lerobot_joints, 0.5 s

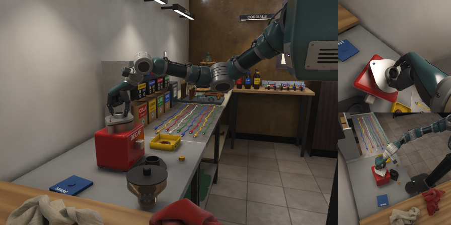R joints 49 29 -45 82 31 -72 34, 678 -138 932, 0 0 -100, 100 1 0, 25, tips 16 19 124, 16 73 125, 6 45 63, -10 43 56, -22 42 51. Torso joints 753. Base. Camera 183 675 1167, 32 -92 -25, -94 -33 -1
{"j1.pos": 49.4, "j2.pos": 28.5, "j3.pos": -44.6, "j4.pos": 81.8, "j5.pos": 30.7, "j6.pos": -72.4, "j7.pos": 33.9, "grip.pos": 26, "thumb_x.pos": 15.7, "thumb_y.pos": 19.0, "thumb_z.pos": 124.3, "index_x.pos": 15.8, "index_y.pos": 73.3, "index_z.pos": 125.0, "middle_x.pos": 6.4, "middle_y.pos": 45.0, "middle_z.pos": 62.8, "ring_x.pos": -10.4, "ring_y.pos": 42.5, "ring_z.pos": 55.8, "little_x.pos": -22.0, "little_y.pos": 42.1, "little_z.pos": 50.5, "t1.pos": 753.2, "forward.pos": 0.0, "left.pos": 0.0, "turn_left.pos": 0.0}

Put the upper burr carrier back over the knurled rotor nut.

{"j1.pos": 48.7, "j2.pos": 28.3, "j3.pos": -44.8, "j4.pos": 80.8, "j5.pos": 30.3, "j6.pos": -71.1, "j7.pos": 33.8, "grip.pos": 10, "thumb_x.pos": 16.2, "thumb_y.pos": 35.8, "thumb_z.pos": 120.9, "index_x.pos": 17.0, "index_y.pos": 57.5, "index_z.pos": 121.2, "middle_x.pos": 6.5, "middle_y.pos": 45.0, "middle_z.pos": 62.7, "ring_x.pos": -10.6, "ring_y.pos": 42.7, "ring_z.pos": 55.5, "little_x.pos": -21.6, "little_y.pos": 42.1, "little_z.pos": 50.5, "t1.pos": 753.3, "forward.pos": 0.0, "left.pos": 0.0, "turn_left.pos": 0.0}
